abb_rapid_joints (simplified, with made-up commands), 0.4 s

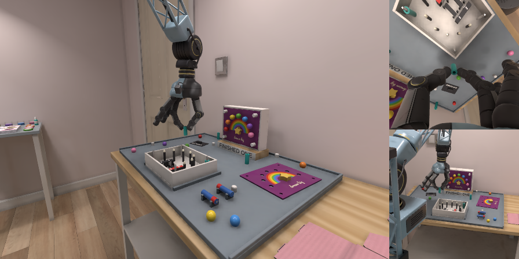R joints 11 52 28 93 -29 44 -110, 769 113 143, -3 4 -100, -75 66 5, 11, tips 0 -19 176, 30 111 167, 0 16 178, -30 111 167. Torso joints 614. Camera 521 -548 280, 39 90 -22, 92 -40 -1
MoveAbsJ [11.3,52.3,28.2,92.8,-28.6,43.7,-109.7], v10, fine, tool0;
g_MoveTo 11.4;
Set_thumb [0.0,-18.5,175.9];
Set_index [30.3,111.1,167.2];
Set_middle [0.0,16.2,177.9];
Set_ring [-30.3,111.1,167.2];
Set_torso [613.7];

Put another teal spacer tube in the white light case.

MoveAbsJ [14.1,51.9,29.1,97.3,-31.7,41.8,-116.4], v150, fine, tool0;
g_MoveTo 0.0;
Set_thumb [0.0,-15.9,175.1];
Set_index [30.3,110.3,167.8];
Set_middle [0.0,11.7,176.4];
Set_ring [-30.3,110.3,167.8];
